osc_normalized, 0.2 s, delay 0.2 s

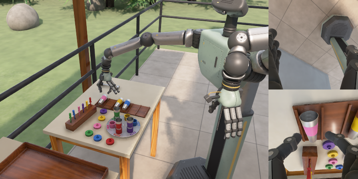R 672 -468 86, 12 20 -97, -82 57 1, 45, tips 0 -32 145, 23 102 129, 0 30 146, -23 102 129. L 337 447 438, 0 0 -100, 0 -100 0, 126, tips 0 76 145, 23 -74 147, 0 -74 147, -23 -74 147. Base. Camera 834 1042 974, -22 -84 -50, -97 24 1

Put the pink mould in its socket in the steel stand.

[-0.002, 0.000, 0.002, 0.000, 0.000, 0.000, 0.29, 0.000, 0.000, 0.000, 0.000, 0.000, 0.000, 0.000, 0.000, 0.000, 0.000, 0.000, 0.000, 0.000, 0.000, 0.000, 0.000, 0.000, 0.000, -1.00, 0.000, 0.000, 0.000, 0.000, 0.000, 0.000, 0.000, 0.000, 0.000, 0.000, 0.000, 0.000, 0.000, 0.000, 0.000]
